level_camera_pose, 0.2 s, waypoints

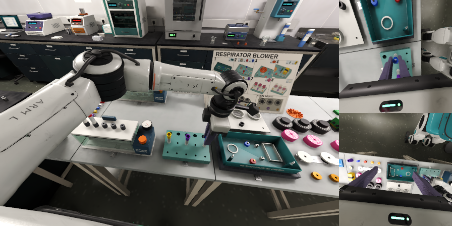R 415 149 106, 0 100 0, -99 0 16, 128. L 156 430 269, -1 100 0, -14 0 -99, 20. Base. Head 9 46. Camera 515, 0 71 70, 100 0 0
R604537277500600500401500516128 L539607317499600500486500401020 B500500500 E500500

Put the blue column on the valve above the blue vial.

L539603317499600500486500401015
